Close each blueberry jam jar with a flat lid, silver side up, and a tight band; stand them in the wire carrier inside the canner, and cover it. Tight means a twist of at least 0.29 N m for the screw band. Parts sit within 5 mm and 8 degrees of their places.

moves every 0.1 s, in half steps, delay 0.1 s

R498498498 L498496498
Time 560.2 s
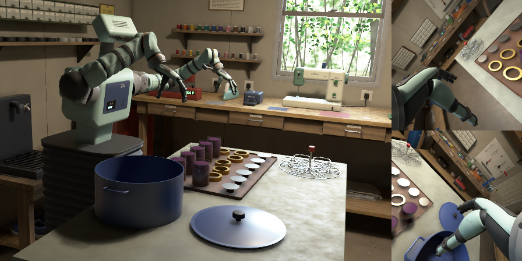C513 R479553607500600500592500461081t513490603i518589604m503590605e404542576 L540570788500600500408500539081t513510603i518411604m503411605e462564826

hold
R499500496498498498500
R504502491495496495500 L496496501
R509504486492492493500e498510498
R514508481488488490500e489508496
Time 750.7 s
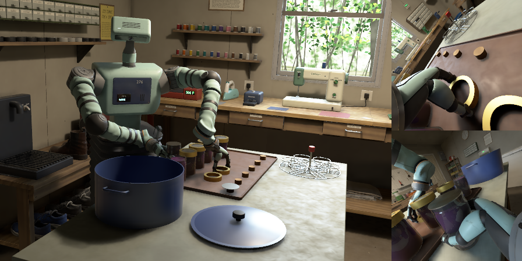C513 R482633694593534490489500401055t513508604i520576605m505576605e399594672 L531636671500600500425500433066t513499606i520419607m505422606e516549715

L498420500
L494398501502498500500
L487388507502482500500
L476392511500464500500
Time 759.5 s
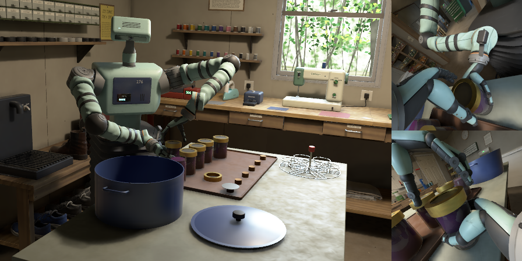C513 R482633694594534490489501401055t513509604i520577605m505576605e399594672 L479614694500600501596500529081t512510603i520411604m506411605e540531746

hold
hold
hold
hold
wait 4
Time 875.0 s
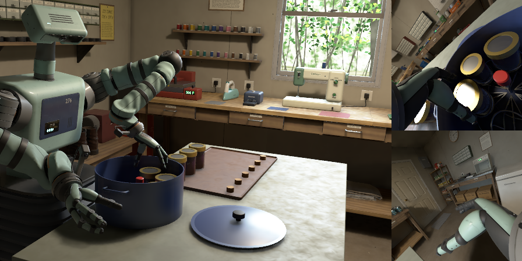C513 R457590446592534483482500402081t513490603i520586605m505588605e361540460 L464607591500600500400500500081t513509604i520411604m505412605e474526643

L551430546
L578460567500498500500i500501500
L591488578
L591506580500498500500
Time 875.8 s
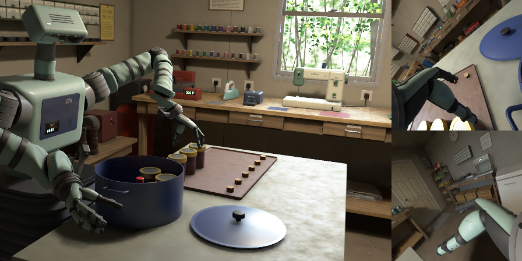C513 R458590446593534483482500402081t513490603i520586605m505588605e361540460 L497598621499600500400499498081t513510604i520415606m505412605e459525687

L553518609500498498500
L540518616
L524518620500496498500
L512518620
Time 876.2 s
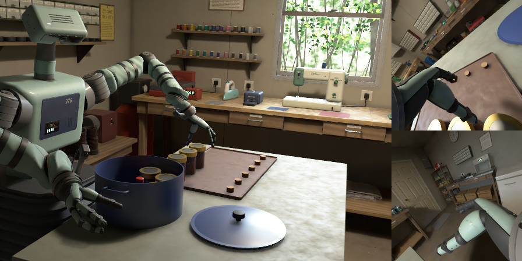C513 R457590446593534483482500402081t513490603i520586605m505588605e361540460 L507603646500600499400500497081t513510604i520412605m505412605e446531702

L500516619502498500500
L488516615502496500500
L483514600
L483510582e447514522
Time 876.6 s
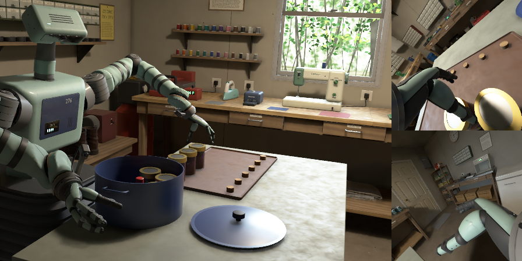C513 R457590446593534483482500402081t513490603i520586605m505588605e361540460 L507607672500600500400500494081t513510604i520412605m505412605e430535711

L487506554
L492502530
L497500513
hold
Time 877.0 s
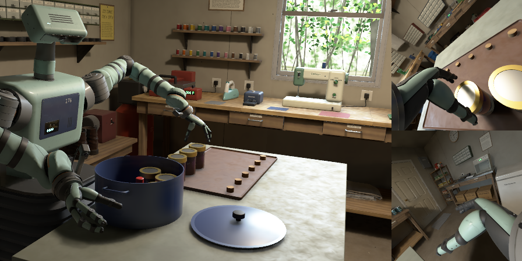C513 R457590446593534483482500402081t513490603i520586605m505588605e361540460 L505609682500600500400500494081t513510604i520412605m505412605e421537715

hold
L498496500
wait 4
L498498498
hold
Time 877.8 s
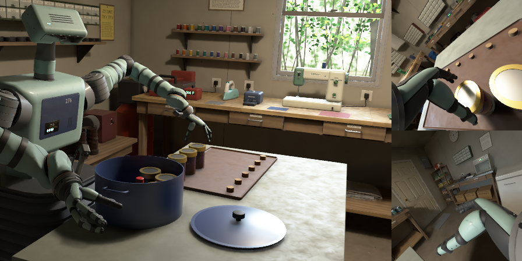C513 R458590446592534483482500402081t513490603i520586605m505588605e361540460 L505609682500600500400500494081t513510604i520412605m505412605e421537715

L498496498
hold
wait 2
L498514500
L500528502
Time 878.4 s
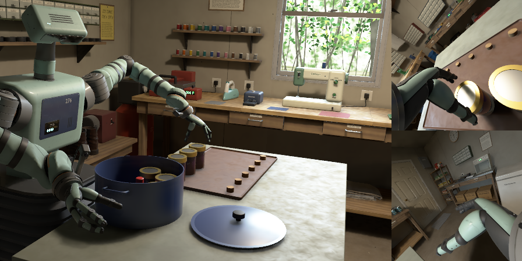C513 R457590446592534483482500402081t513490603i520586605m505588605e361540460 L505609682500600500400500494081t513510604i520412605m505412605e421537715

L500528502
L498522502t500494501i500503501m500503500
L496510501t500492501i500505501m500505500
Lm500505500
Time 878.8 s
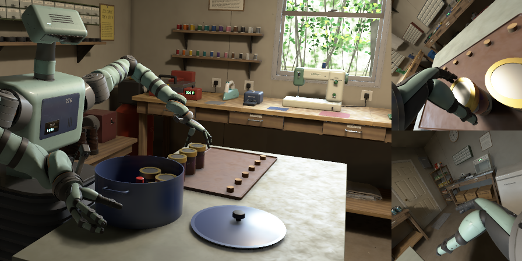C513 R458590446592534483482500402081t513490603i520586605m505588605e361540460 L505616683500600500400500494081t513508604i520412605m505412605e424536714

Lt500495500i500504500m500505500
Lt499496500i500504500m500505500
Lt499500500m501505500
L500498500i500499500m501505500
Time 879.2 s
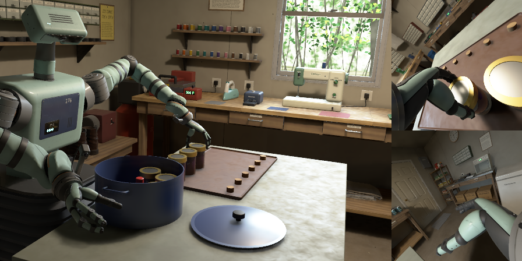C513 R457590446593534483482500402081t513490603i520586605m505588605e361540460 L505616682500600500400500494070t513501604i520418606m505419605e425536714

Lt500486501i500504501m500505500
Lt501471499i499511501m500511500
Lt502460495i499518501m500516499
L498492500t502463495m500517498
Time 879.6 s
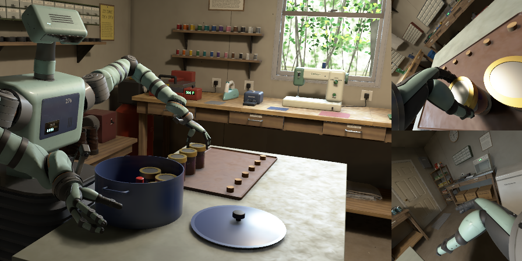C513 R457590446592534483482500402081t513490603i520586605m505588605e361540460 L505616682500600500400500494067t513500605i520420606m505420605e425536714

L500474500m500518498
L500448500
L496416501
L495390497500498500500
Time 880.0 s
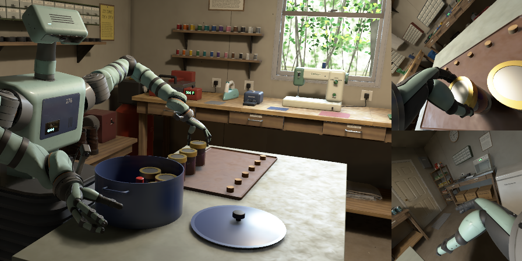C513 R458590446592534483482500402081t513490603i520586605m505588605e361540460 L505611683500600500400500494065t513498605i520420606m505420605e422536714

L497382476500490500500
L498388453500480500500
L499418422500468500500
L500450398500456500500
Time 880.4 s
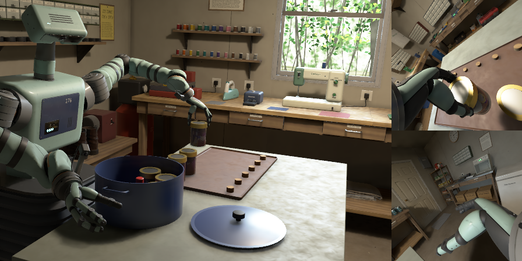C513 R457590446593534483482500402081t513490603i520586605m505588605e361540460 L505587678500600500401500486065t513498605i520420606m505420605e419535715

L501468385500452500500
L501478383500450500500
L497484384500450500500e620472410
L495484384502450500500e611464392
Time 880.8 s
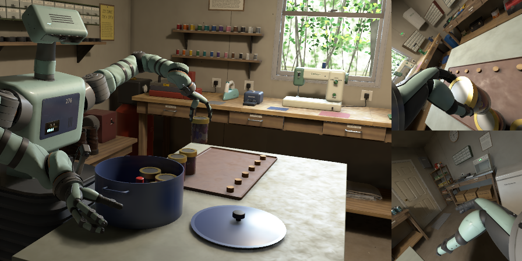C513 R458590446592534483482500402081t513490603i520586605m505588605e361540460 L506580654500600499412499452065t513498605i520420606m505420605e441530704

L494482387502450498500e597466380
L490484388500452498500e581474374
L484484391500452500500e564476371
L477484396500452500500e543472372
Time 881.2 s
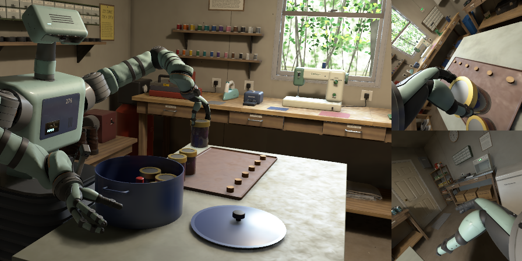C513 R458590446592534483482500402081t513490603i520586605m505588605e361540460 L505578629500600500437500423065t513498605i520420606m505420605e463523679

L468484401500452500500e526470376
L461484404500452500500e514476378
L455482406500452500500e504482387
L448484411498452500500e497490394
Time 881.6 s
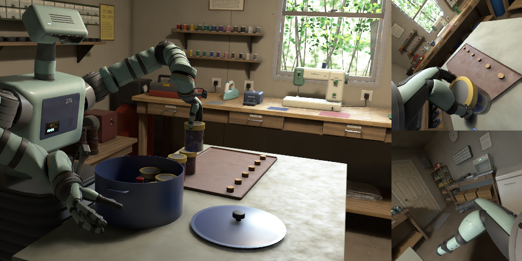C513 R458590446592534483482500402081t513490603i520586605m505588605e361540460 L499576605500600501470501405065t513498605i520420606m505420605e470517652

L440484415498452498500t503465495i498518500e486486401
L435484418498452500500e479486406
L427484420498452500500e475490413
L422484423498454500500e475496424
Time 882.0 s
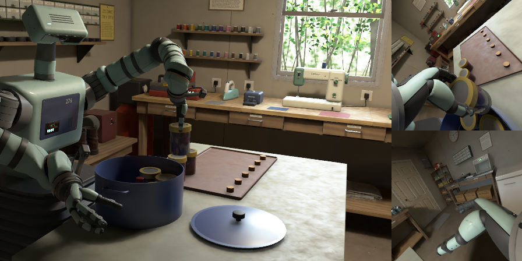C513 R458590446592534483482500402081t513490603i520586605m505588605e361540460 L486573585500600501508500400065t514498605i520420606m505420605e467514629

L418484424498452500500e481510432
L418484426498452500500e489524441
L421488427498452500500e494536446
L423494427498452500500e497546449
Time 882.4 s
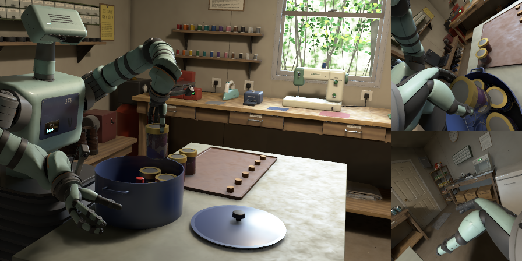C513 R457590446592534483482500402081t513490603i520586605m505588605e361540460 L468571566501600501544501410065t514498605i520420606m505420605e463516614

L426524432498456502500e504564454
L437556444497462503500
L462586467496476501500
L488606490
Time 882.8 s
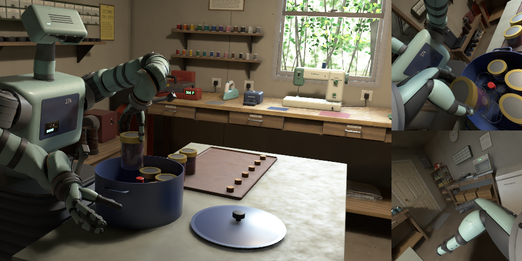C513 R457590446593534483482500402081t513490603i520586605m505588605e361540460 L453577550501600501571501430065t514498605i520420606m505420605e463529603

L498600502498498500500
L499580506
L497552505t501465495
L499528504
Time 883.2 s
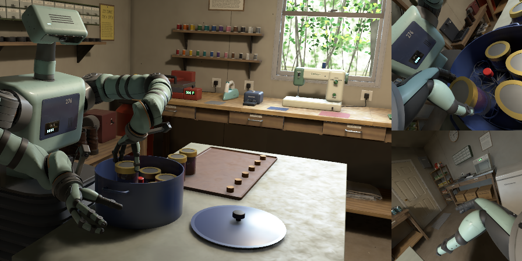C513 R458590446592534483482500402081t513490603i520586605m505588605e361540460 L451599549500600501574501433065t514498605i520420606m505420605e466545602

L499510504498500500500
hold
hold
hold
